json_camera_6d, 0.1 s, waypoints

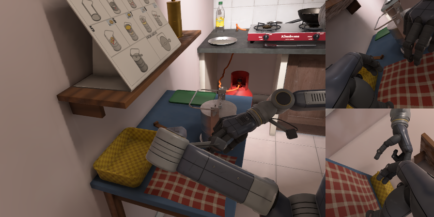R 175 130 720, -49 74 46, -77 -12 -62, 64, tips 15 7 125, 24 86 125, 6 86 125, -10 41 66, -21 39 60. L 55 134 668, 15 68 72, 0 73 -69, 64, tips 15 -7 124, 24 -86 125, 6 -86 125, -10 -40 66, -21 -39 60. Base. Camera 590, -10 -86 -50
{"right": {"position": [0.175, 0.130, 0.720], "rotation": [0.408, 0.656, -0.635, -0.773, -0.122, -0.622], "gripper": 0.064, "thumb": [0.015, 0.007, 0.125], "index": [0.024, 0.086, 0.125], "middle": [0.006, 0.086, 0.125], "ring": [-0.010, 0.041, 0.066], "little": [-0.021, 0.039, 0.060]}, "left": {"position": [0.055, 0.134, 0.668], "rotation": [0.988, -0.107, -0.109, 0.003, 0.728, -0.686], "gripper": 0.064, "thumb": [0.015, -0.007, 0.124], "index": [0.024, -0.086, 0.125], "middle": [0.006, -0.086, 0.125], "ring": [-0.010, -0.040, 0.066], "little": [-0.021, -0.039, 0.060]}, "base": [0.000, 0.000, 0.000]}

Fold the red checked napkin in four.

{"right": {"position": [0.178, 0.145, 0.718], "rotation": [0.568, 0.549, -0.613, -0.762, 0.069, -0.644], "gripper": 0.064, "thumb": [0.015, 0.007, 0.125], "index": [0.024, 0.086, 0.125], "middle": [0.006, 0.086, 0.125], "ring": [-0.010, 0.041, 0.066], "little": [-0.022, 0.039, 0.059]}, "left": {"position": [0.042, 0.142, 0.710], "rotation": [0.987, -0.053, -0.154, -0.081, 0.661, -0.746], "gripper": 0.064, "thumb": [0.015, -0.007, 0.124], "index": [0.023, -0.087, 0.125], "middle": [0.006, -0.087, 0.125], "ring": [-0.010, -0.041, 0.066], "little": [-0.021, -0.039, 0.060]}, "base": [0.000, 0.000, 0.000]}
